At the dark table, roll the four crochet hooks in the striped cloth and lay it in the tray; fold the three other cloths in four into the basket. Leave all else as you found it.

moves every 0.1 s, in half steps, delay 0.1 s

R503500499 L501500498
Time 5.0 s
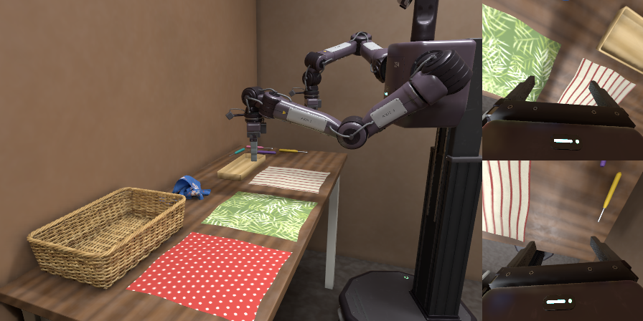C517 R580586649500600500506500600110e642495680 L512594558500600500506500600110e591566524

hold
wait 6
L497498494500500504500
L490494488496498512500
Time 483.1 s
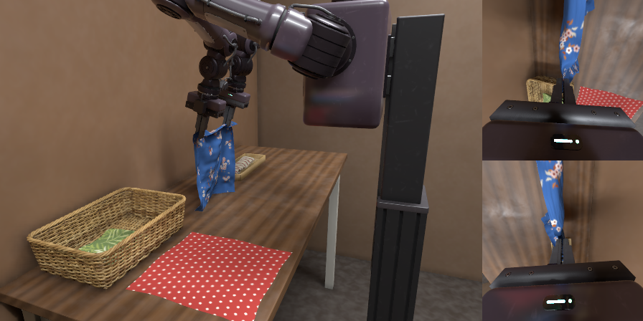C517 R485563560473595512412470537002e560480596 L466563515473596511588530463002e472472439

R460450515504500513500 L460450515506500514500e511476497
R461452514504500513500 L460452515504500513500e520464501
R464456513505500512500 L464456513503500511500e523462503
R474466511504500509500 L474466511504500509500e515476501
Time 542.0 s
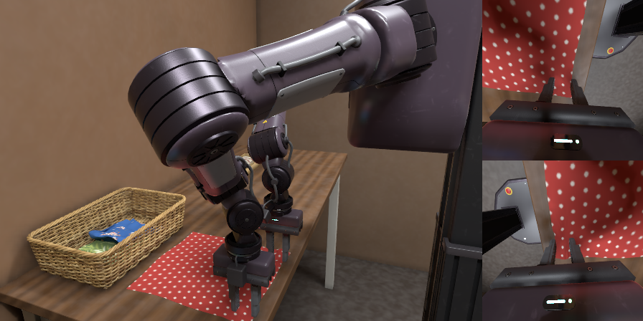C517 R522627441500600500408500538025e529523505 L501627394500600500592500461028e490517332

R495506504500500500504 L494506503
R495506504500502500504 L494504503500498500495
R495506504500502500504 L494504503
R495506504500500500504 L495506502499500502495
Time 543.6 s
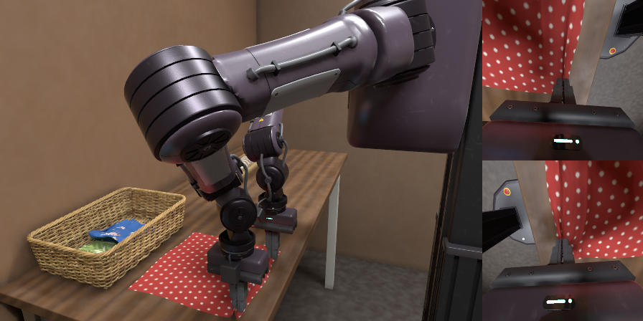C517 R519626442500600500408500538002e529520506 L498626396500600500592500461002e489516333

R504464500 L503464499
R504460502499500497500 L503460499
R506456501 L505456498499500497500
R509452500500500496500 L506454497497500496500
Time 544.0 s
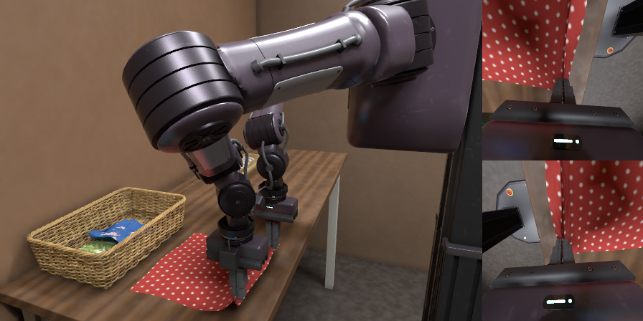C517 R519619442500600499408500538002e529517508 L498619396500600500592500461002e490513332

R507450499500500496500 L506450497497500496500
R507452499498500495500e498464508 L506450497497500496500
R507452499498500495500e496454503 L505452498497500496500e498474499
R502452501500500496500e495450497 L503454499497500494500
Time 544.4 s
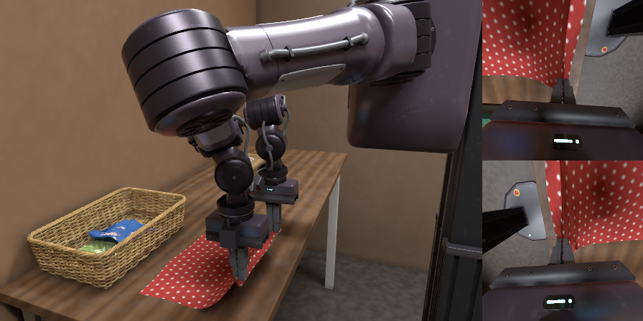C517 R520608442503600498408504538002e529511510 L499607395503600499592497461002e491509329

R499456502498500495500e498456504 L500456500497500494500
R498458504498500495500 L497458501497500496500e496474503
R497460505498500495500e505464507 L496460503497500496500e493468505
R496464503e502456501 L496464503497500496500e495464509
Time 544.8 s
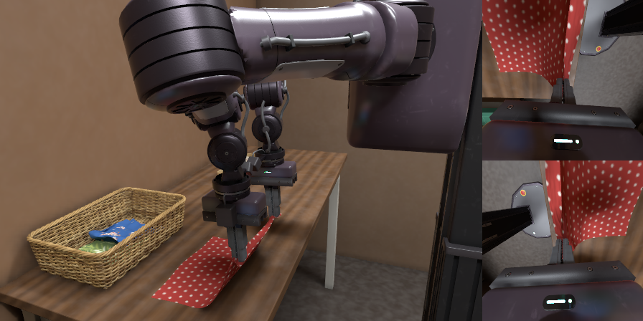C517 R520597442507600497408508538002e528501511 L499597395507600498592493461002e491503329

R498474504499500497500e503466499 L496472503497500496500e495472509
R499484502499500497500 L497482501e497482505
Le498488504
R502500501 L503500499
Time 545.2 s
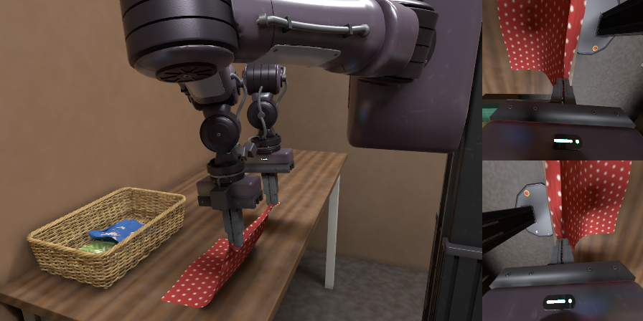C517 R519590442509599495408510538002e529494511 L498590396509600496592490462002e490497330

hold
R504502502
hold
hold
R498508504501500498500 L497508501498500499500
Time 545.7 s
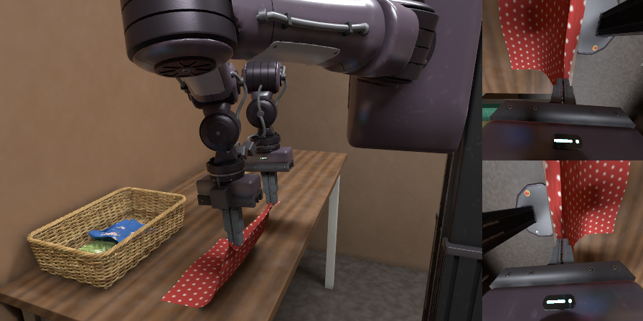C517 R519590442509599495408510538002e529494511 L498590396509599496592490462002e490496330

R495516506 L494516503499500497500
R488526510499500497500 L486524509499500497500
R483532511497500496500 L481532510497500496500
R477536513498500495500 L477536510497500496500
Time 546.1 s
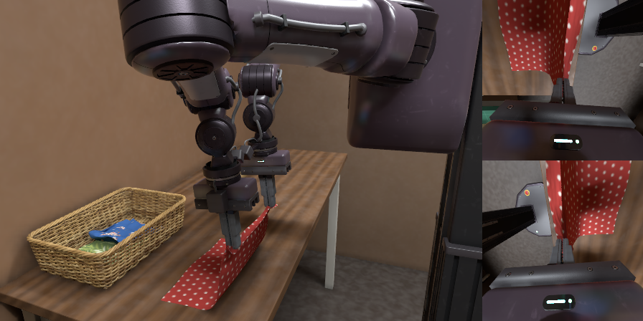C517 R517593443511599495408512538002e529496511 L496593397511599496592488462002e489497332

R475538514498500495500 L473536513497500496500
R472536515498500495500 L470536514498500495500
R468534517498500495500 L468534515498500495500
R466530518 L465530516497500496500
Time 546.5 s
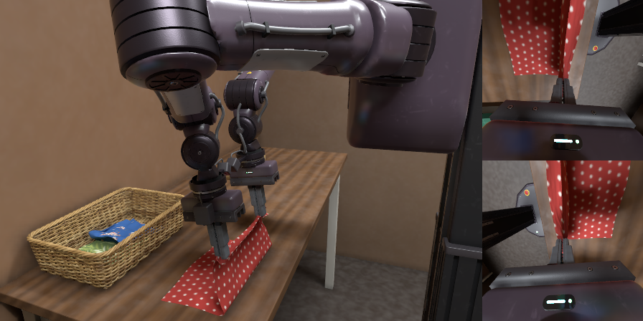C517 R511600446515599493409516538002e529500511 L490600400515599494591484462002e485500338

R463528519497500496500 L462528516497500496500
R463530519498500495500 L464530517497500496500
R466532518498500495500 L466532518497500496500
R469534516e490510479 L469534516497500496500
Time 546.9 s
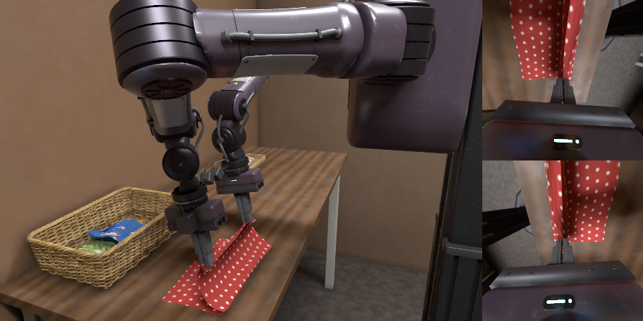C517 R503607450519598492410521538002e527504509 L482607404519598492590480462002e482503346

R472536515499500497500 L471534512497500496500
R473536513498500495500 L474534511498500495500
R475536514 L476534512
R478534511499500497500 L477532510498500499500e491514538
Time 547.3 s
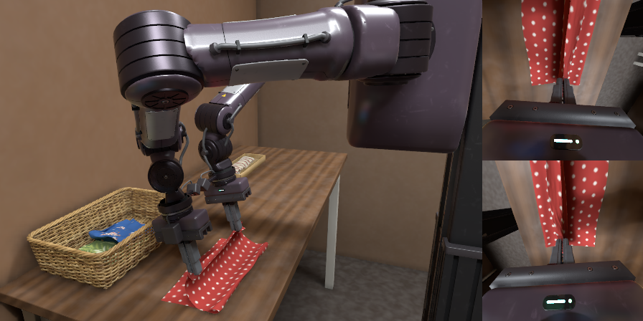C517 R496614453522597490411524538002e526507504 L475614407523597491590476463002e480507355

R481530510 L482530509498500499500e496508534
R486528509 L485528508e498514526
R487524507501500503500 L488526505501500503500e498516517
R493524505503500504500 L489522503502500505500
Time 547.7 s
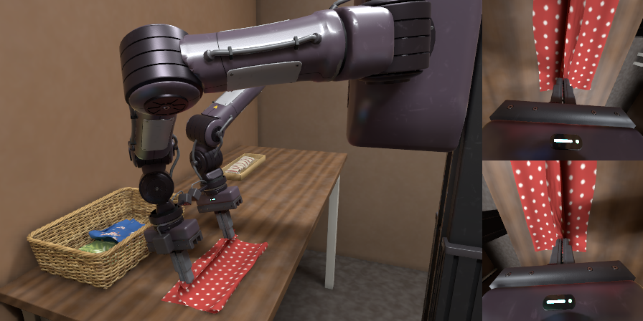C517 R491621455524597490411526537002e524511499 L471621409524597490589474463002e479510361

R493518505503500506500 L492518503503500506500
R496514503503500506500 L497514501502500505500
R499508502502500505500 L497508501500500504500
L500504500501500503500
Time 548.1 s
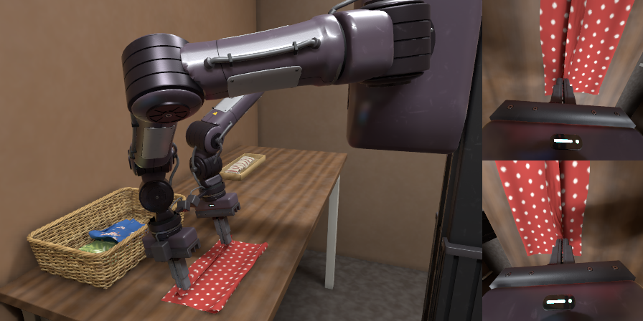C517 R489625456520598492410522538002e524514498 L469625410520598492590478463002e479512362

hold
hold
hold
R504502500 L504502497499500502500
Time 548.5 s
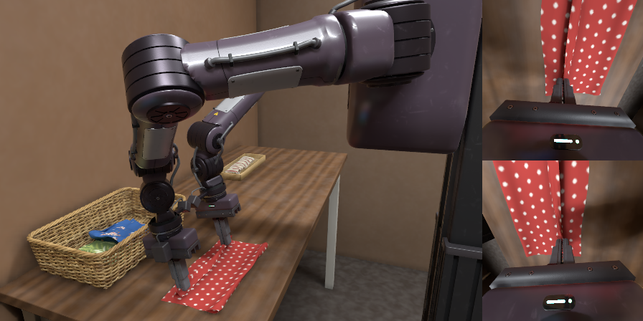C517 R489625456519598492410521538002e524514499 L468625410519598492590479462002e479512361

R510502498501500503500 L508502497
R513502498503500504500 L511502497501500503500
R513500496503500504510 L513500496502500505510
R513500498503498506507 L512500495503500508507
